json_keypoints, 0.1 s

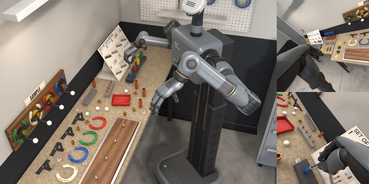R 208 -560 1024, 1 -4 -100, 96 -27 2, 2, tips 17 36 124, 24 54 125, 6 55 124, -14 43 56. L 472 381 1431, 0 0 -100, -100 0 0, 96, tips 17 13 122, 29 -106 123, 6 -107 125, -18 -107 121. Base. Camera 1005 1250 2318, -33 -71 -63, -89 45 -3
{"right": {"points": [207.7, -555.2, 1144.2, 197.8, -557.3, 1024.1, 218.9, -563.1, 1024.4], "thumb": [16.5, 36.3, 123.5], "index": [24.1, 54.0, 125.2], "middle": [5.6, 55.4, 124.3], "ring": [-13.6, 42.8, 56.1]}, "left": {"points": [472.1, 380.7, 1550.8, 414.0, 380.7, 1430.8, 530.0, 380.6, 1430.8], "thumb": [16.9, 12.7, 121.9], "index": [29.1, -106.0, 123.5], "middle": [5.6, -106.9, 124.6], "ring": [-18.0, -107.0, 121.0]}, "base": [0.0, 0.0, 0.000]}

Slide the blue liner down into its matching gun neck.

{"right": {"points": [206.9, -555.4, 1142.1, 198.9, -557.5, 1022.0, 218.2, -562.8, 1022.4], "thumb": [17.9, 48.9, 119.3], "index": [23.1, 46.2, 122.3], "middle": [5.6, 49.4, 121.4], "ring": [-13.4, 42.3, 56.2]}}
